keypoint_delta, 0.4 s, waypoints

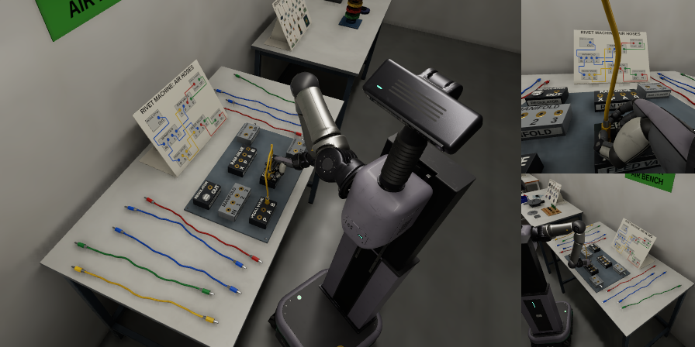R 73 1059 906, -61 67 -43, -60 -3 80, 2, tips 15 28 91, 15 49 92, 6 38 52, -9 37 47. Base. Camera 1118, 3 76 65, 100 -4 0

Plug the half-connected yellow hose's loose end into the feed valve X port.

R484510516536500471534501457t502524482i506474475m500500500r500500500 B500500500
